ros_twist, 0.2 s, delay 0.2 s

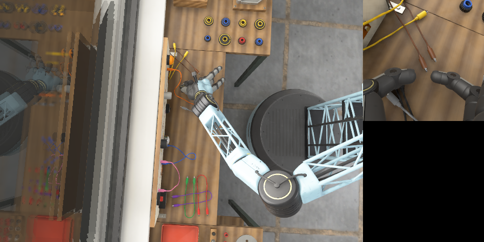R 723 -206 31, 10 -57 -81, -96 -28 9, 24, tips 0 -25 158, 30 122 160, 0 23 160, -30 124 157. Base. Camera 793 118 1467, 0 -9 -100, -100 -3 1

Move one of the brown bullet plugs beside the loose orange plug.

twist: {linear: {x: 0.002, y: -0.019, z: -0.045}, angular: {x: -0.02, y: -0.02, z: 0.01}}
gripper: {position: 0.025}
thumb: {thumb_x: 0.000, thumb_y: 0.000, thumb_z: 0.000}
index: {index_x: 0.000, index_y: 0.000, index_z: 0.000}
middle: {middle_x: 0.000, middle_y: 0.000, middle_z: 0.000}
ring: {ring_x: 0.000, ring_y: 0.000, ring_z: 0.000}
cmd_vel: {linear: {x: 0.000, y: 0.000}, angular: {z: 0.00}}
